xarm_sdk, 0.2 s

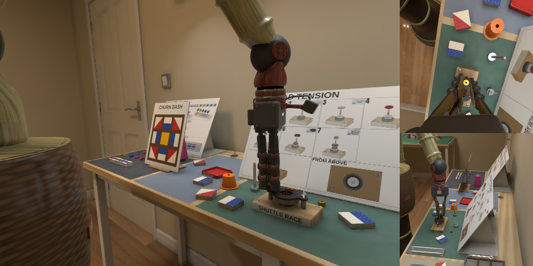R 592 -93 66, -1 0 -100, 77 64 -1, 13. Base. Camera 271 -515 251, 34 93 -13, 93 -35 -5
arm.set_servo_cartesian([592.2, -92.8, 65.7, -179.7, -0.2, 129.8])
arm.set_gripper_position(84)
base.move(0.0, 0.0, 0.0)

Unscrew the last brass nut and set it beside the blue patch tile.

arm.set_servo_cartesian([591.8, -92.7, 66.0, -179.6, -0.3, 153.7])
arm.set_gripper_position(150)
base.move(0.1, 0.1, 0.0)
